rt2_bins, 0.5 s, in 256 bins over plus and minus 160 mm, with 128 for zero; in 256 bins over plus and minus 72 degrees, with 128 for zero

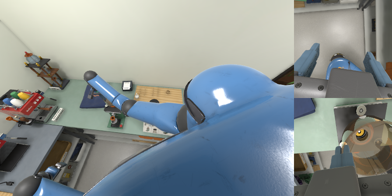R 654 -51 1105, 0 0 -100, -64 -77 0, 4. L 376 386 1038, 29 18 -94, 50 -86 -1, 94. Base. Head -38 55. Camera 87 -44 1746, 45 -35 -82, -62 -79 0

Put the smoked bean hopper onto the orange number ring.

0 128 128 126 128 128 128 193 128 128 128 128 128 128 0 128 128 128 128 128
